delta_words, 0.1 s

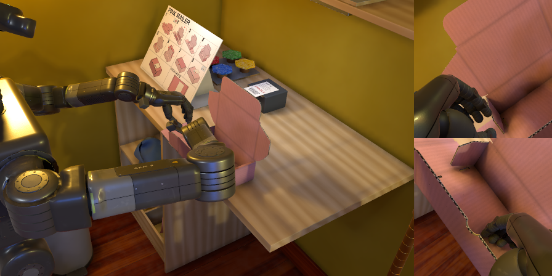R 28 873 1021, -10 99 -10, 58 14 80, 80, tips 15 -1 124, 21 95 125, 4 93 125, -13 95 122, -28 96 107. L -46 786 1180, 39 92 1, -85 37 -37, 15, tips 15 -31 125, 21 -62 126, 4 -62 126, -12 -62 121, -28 -65 109. Base. Camera 1797, 2 58 81, 100 -4 0

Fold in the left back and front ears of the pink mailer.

R left 3 down 17 near 5 tipnear 2 tipleft 2 open 8t500500500i500500500m501517501r500501500l500501500 L left 25 up 3 near 1 ccw 1 close 2t500499500i500501500m500499500r500501500l500501500 B500500500
